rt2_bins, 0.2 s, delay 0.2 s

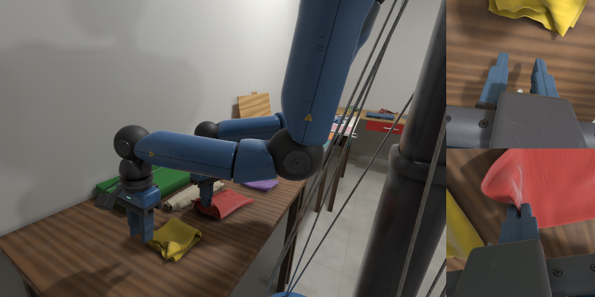R 383 98 55, 0 -1 -100, -22 -97 1, 3. L 397 335 82, 0 -1 -100, -100 0 0, 30. Base. Camera -2 626 456, 50 -80 -32, -84 -54 4

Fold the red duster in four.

0 126 122 139 133 127 129 255 128 128 128 128 128 128 175 128 128 128
